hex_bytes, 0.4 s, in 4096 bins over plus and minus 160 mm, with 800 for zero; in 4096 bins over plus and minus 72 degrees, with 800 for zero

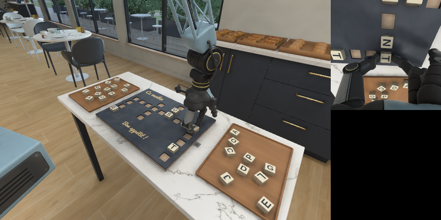R 125 441 509, 1 100 0, 65 0 76, 29, tips 0 -27 176, 30 114 165, 0 25 178, -30 115 165. Camera 485, 1 58 81, 100 -1 0

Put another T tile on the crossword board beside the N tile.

8017F5810800800800C268007CB80280080080080083C804800800800
